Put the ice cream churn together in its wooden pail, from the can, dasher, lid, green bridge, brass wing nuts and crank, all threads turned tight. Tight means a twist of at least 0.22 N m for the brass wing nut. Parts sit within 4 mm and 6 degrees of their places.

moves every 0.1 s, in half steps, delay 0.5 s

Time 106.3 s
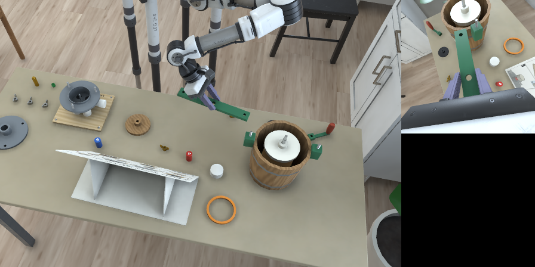C557 R531762448557579476461501408034e579690487

R596500448498490500500
R596500448498490500500
R594500445498490500500
R594500447500490498500
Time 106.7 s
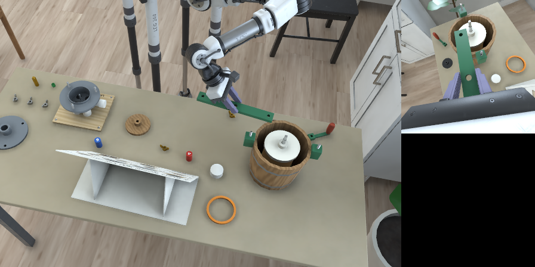C557 R549755438559579480467501405034e588689498

R587500450500492498500
R575502455498494500500
R551514470498496500500
R525524484
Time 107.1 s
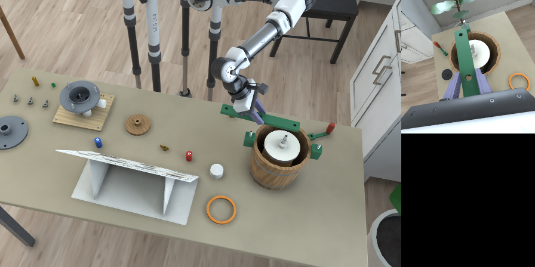C557 R569754427560579484474500403034e592690504

R506520493
hold
hold
hold
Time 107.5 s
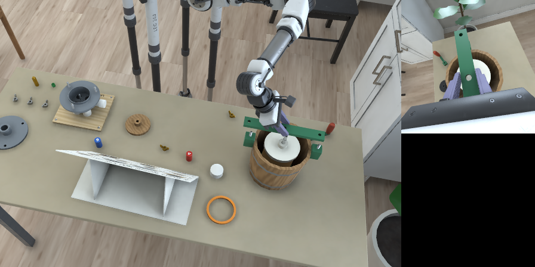C557 R587755418560579488480500402034e593693504

R498506500
R498512500
R500514500
R500514500
R500516500
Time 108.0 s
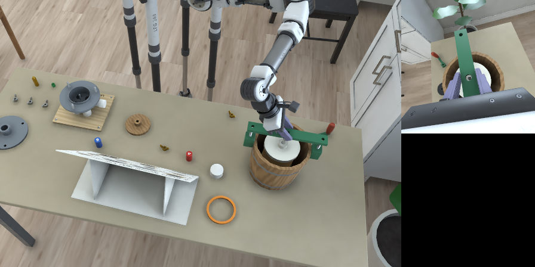C557 R589758416561578488480500402034e593695503

R498516500
R500514500
R500512500
R500512500
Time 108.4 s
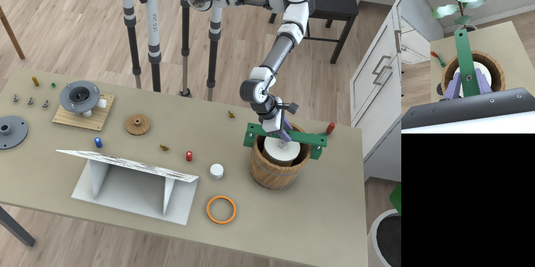C557 R588760416561579488480501402034e593696503

R500510500
R500506500
hold
hold
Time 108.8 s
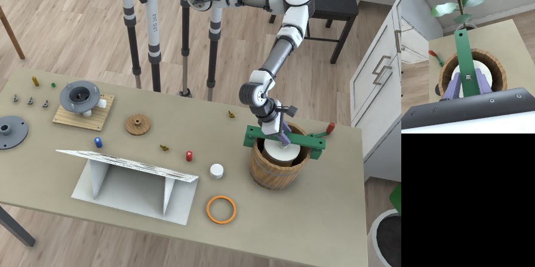C557 R588764416561578488480500402034e594698502

hold
R500504500
R500510502
R500516502
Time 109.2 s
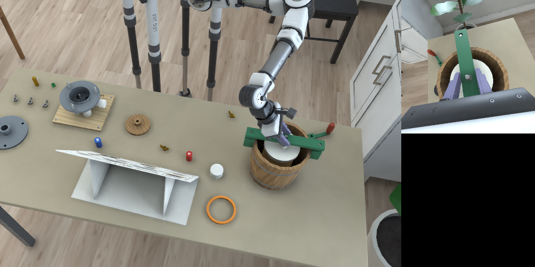C557 R589766416561579488480500402034e594699502

R502516500500500502518
hold
hold
hold
hold
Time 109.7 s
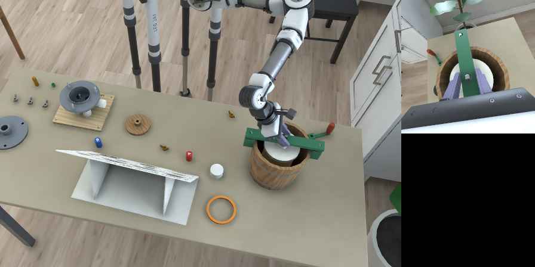C557 R589768416561579488480500402034e594700501

hold
hold
hold
R491486502
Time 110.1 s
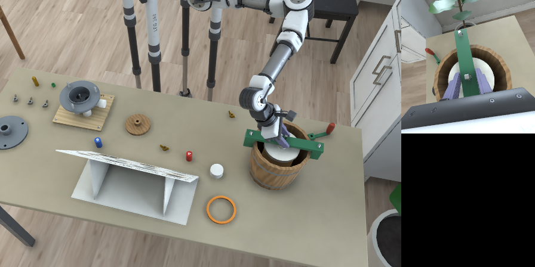C557 R589770416560579488480500402041e594701501

R481470503500500500488
R463452507
R448446512
R420460515502506507500
R399482516504512516500
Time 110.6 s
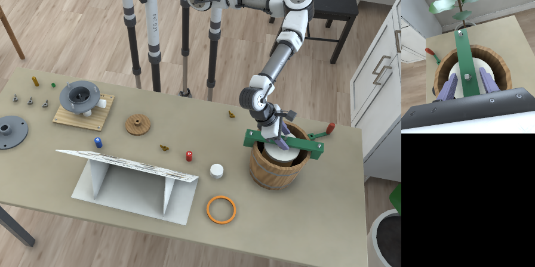C557 R589769417560579488480500402052e594701502

R388500519506516518500
R385510521505518520500
R384518520505518520500
R385524521508516518500
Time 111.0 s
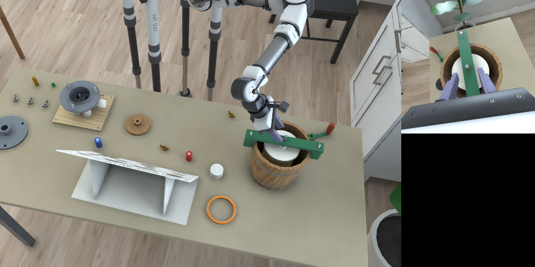C557 R580760418560579487480500402040e593696501

R388532519508518518500
R392542520510518519500
R396550519510518519500
R398558520510516519500
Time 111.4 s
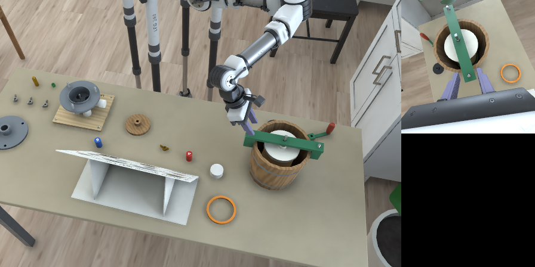C557 R556760422547587484468500405040e590696498

R402564519510516519500
R406568520510518517500
R409572518510518517500
R411576519510518517500
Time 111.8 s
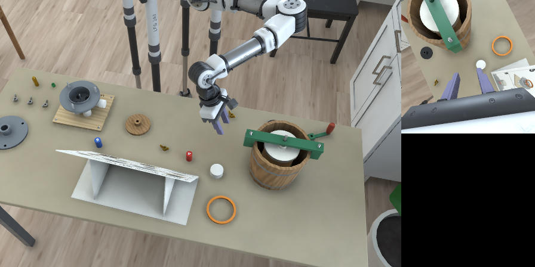C557 R533767427533593484456501410040e587701491

R413578517512518517500
R417578518513516516500
R421574517511516515500
R428566517511516513500
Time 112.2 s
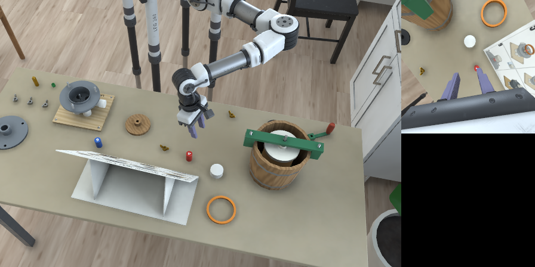C557 R513781431520597488445501416040e581711482

R445550513508512510500
R463534507504508507500
R483518504
R494506500501500502500
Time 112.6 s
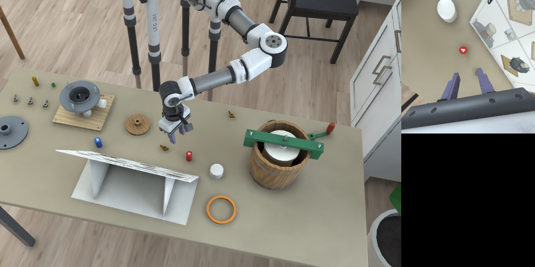C557 R495797435508600495436501424040e574723474

hold
hold
hold
hold
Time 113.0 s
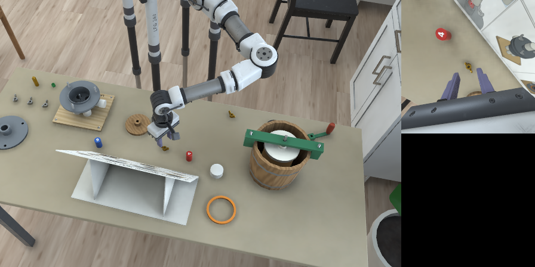C557 R485807437501600500430500429040e567731470

R501514502
R501530502
R501548502
R500554502
R500550502
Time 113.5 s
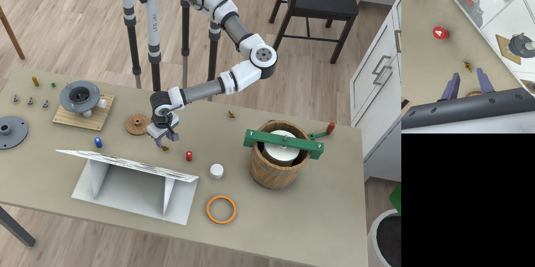C557 R484807437500600500430500429040e567732470

R500540500
R500522500
R500508500
hold
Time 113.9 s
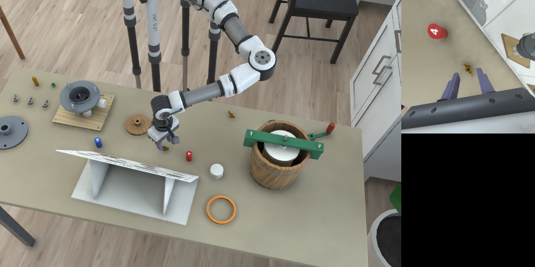C557 R484814438500600500430500429040e567735470

R500500500500500500469
hold
hold
hold
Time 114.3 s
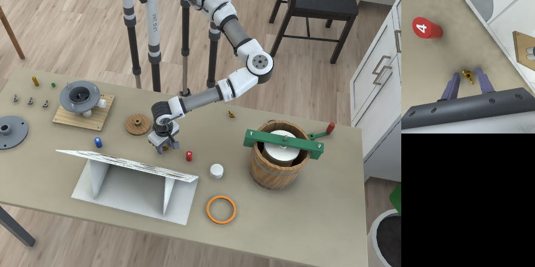C557 R484821438500600500430500429040e566739471

hold
hold
hold
hold
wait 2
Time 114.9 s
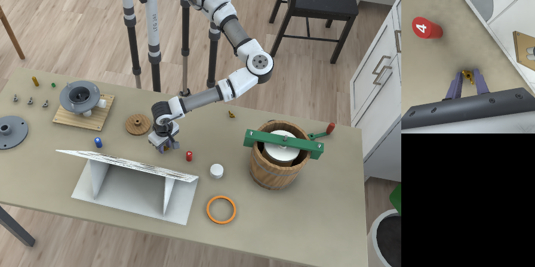C557 R484821438500600500430500429020e566739471

R500484500
R502464499
R513440497
R528424495
R546412491e542458523
R557410487500498500500
R561410488
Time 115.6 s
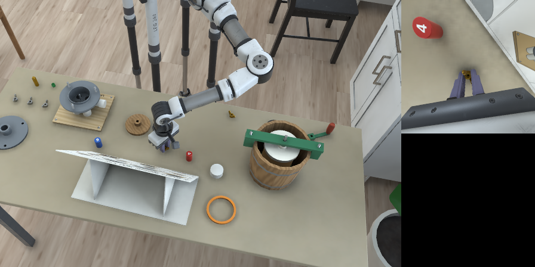C557 R484820438500600500430500429015e566739471

R563410487500498498500
R563410487
R567412486502498500500
R571416487
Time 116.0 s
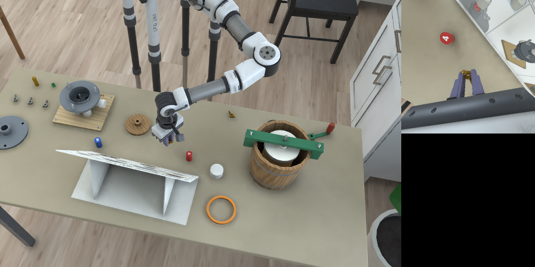C557 R490805437500600500430500429015e571731473

R576422486500498500500
R581430483
R587436481500498498500
R594448480
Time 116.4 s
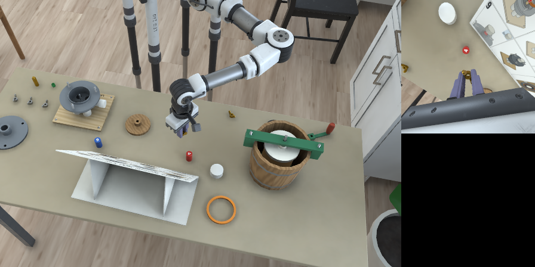C557 R503786434500600500431500428015e580721480

R600460480500498500500e529492542
R604474479500498500500
R607484477500498500500
R600494480
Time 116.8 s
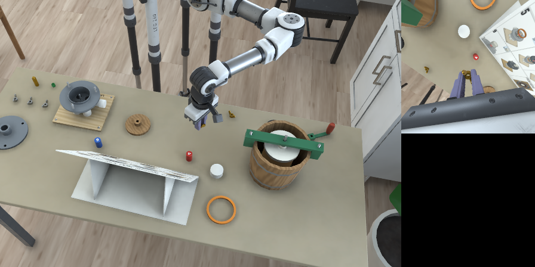C557 R519769431500600500432500427015e588712489

R587504483500498500500
R561516488
R535522492
R515516498
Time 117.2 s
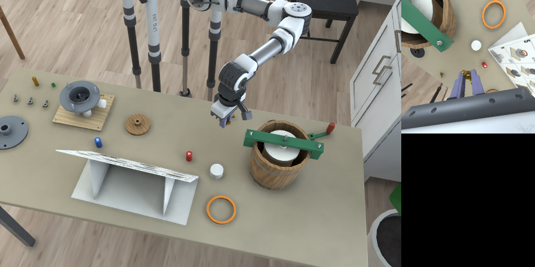C557 R539760426500600500433500426015e594710498

R504506499499500498500
hold
hold
R498504500
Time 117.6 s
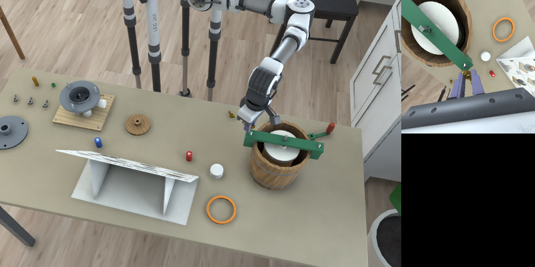C557 R557761423499600501433500425015e597711503

R498510500
R498514500
R500514500
R500512500
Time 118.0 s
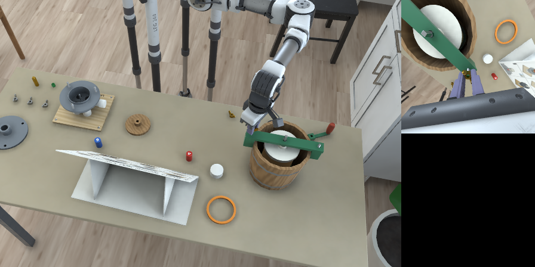C557 R559763422500600500433500425015e598712504

R500510500
hold
R500502500
hold
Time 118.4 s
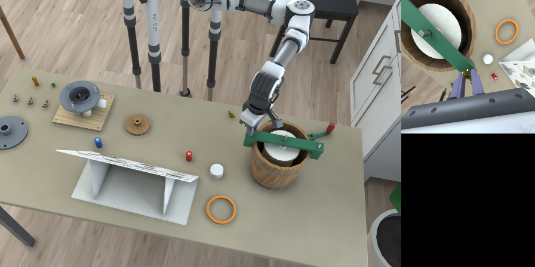C557 R559765422500600500433500425015e598712504

hold
R500500500500546500500
R500500500500592500500
R500500500500614500500
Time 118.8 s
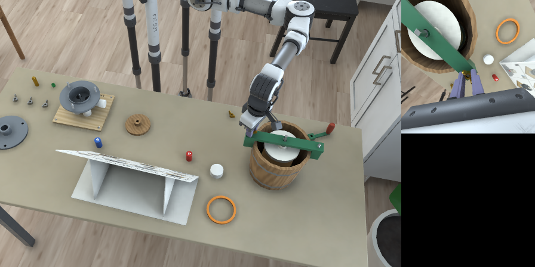C557 R559767422500600500433500425015e598713504

R500500500500616500500e500514498
R500500500500616500500
R500500500500616500500
R500500500500616498500
R500500500500616498500
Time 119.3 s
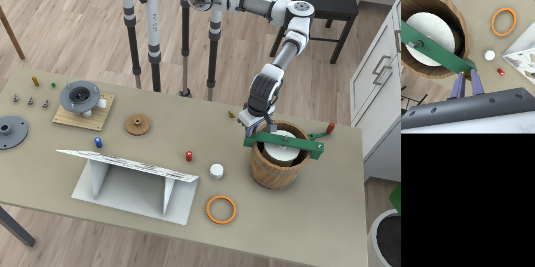C557 R559767422500600500414500450015e598714504

R500500500500616498500
R500500500500616500500e500510500
R500500500500618498500
R500500500500610500531
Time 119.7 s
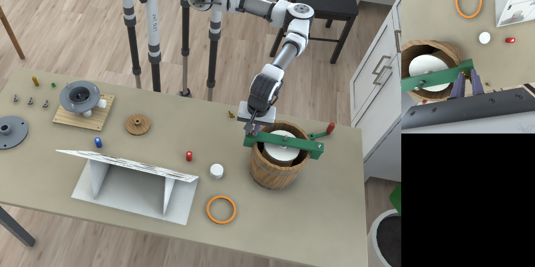C557 R558767422500600500405500530015e598716504

R500500500502570500500
R500498500500528500500
hold
hold
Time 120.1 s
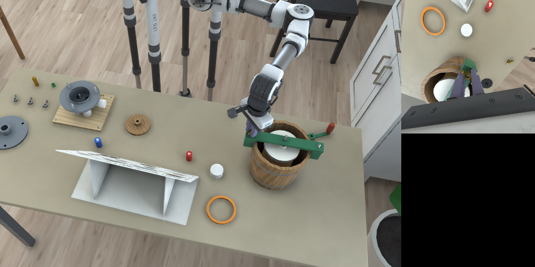C557 R558767422500600500458500591015e598717504

hold
hold
hold
R502496507
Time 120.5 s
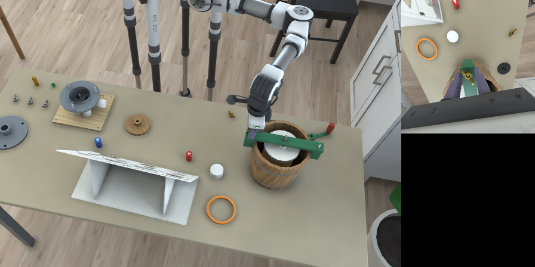C557 R558767422500600500510500600038e598718503

R500494515502498500500
R483494516502488500500
R465498516500476500500
R462500519500470500500
R471500524500470500500
R484500529500470500500
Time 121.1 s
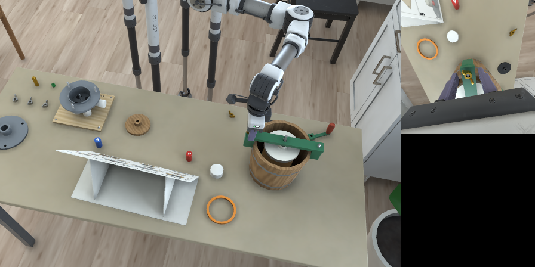C557 R558767423500600500510500599046e598717504

R497500530500470500500e511504521
R514500528500470500500e514506528
R523500522500470500500e514506528
R532500514502468500500
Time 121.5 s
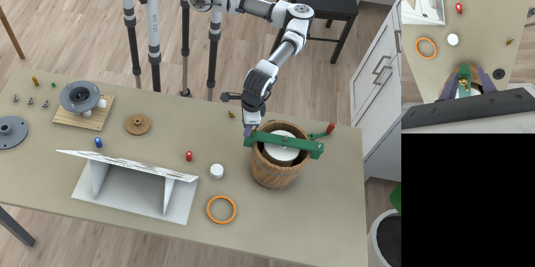C557 R553766427500600500496500600046e598717504

R534500504502468500500
R531502493500470500500
R523500481500470500500
R512500470500470500500
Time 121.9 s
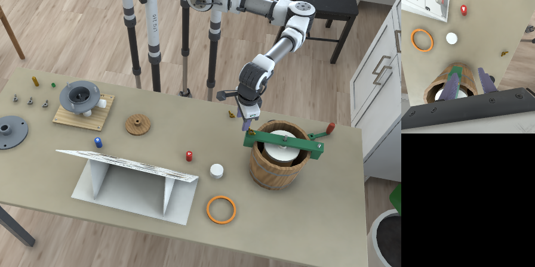C557 R552766432500600500474500597046e600717508

R503500464500470500500
R489500460498470500500
R477500461498470500500
R468500465500470500500
